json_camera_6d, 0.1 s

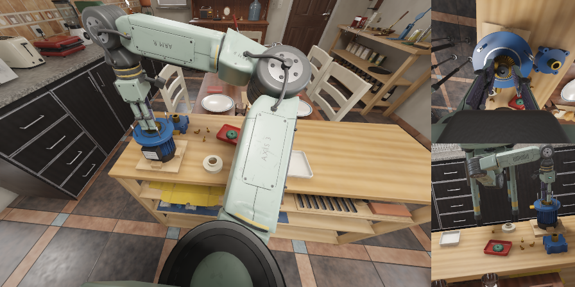R -222 -78 483, 0 69 73, -6 -73 69, 34. Base. Head 5 47. Camera 490, 0 -68 -73
{"arm": {"position": [-0.222, -0.078, 0.483], "rotation": [-0.998, 0.044, -0.036, -0.057, -0.725, 0.686], "gripper": 0.034}, "base": [0.000, 0.000, 0.000], "head": [0.087, 0.817]}

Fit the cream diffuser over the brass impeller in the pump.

{"arm": {"position": [-0.221, -0.089, 0.471], "rotation": [-0.998, 0.045, -0.037, -0.058, -0.725, 0.686], "gripper": 0.034}, "base": [0.000, 0.000, 0.000], "head": [0.088, 0.817]}
